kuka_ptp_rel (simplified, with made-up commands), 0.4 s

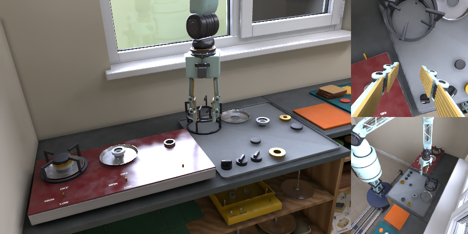R joints 62 55 117 7 7 48, 344 -589 896, 2 0 -100, -89 46 -1, 60. Torso joints 333. Base. Camera 749 416 1409, -25 -87 -43, -95 31 -7

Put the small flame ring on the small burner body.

PTP_REL {A1 7.85, A2 -0.20, A3 3.78, A4 -1.85, A5 -3.77, A6 3.55}
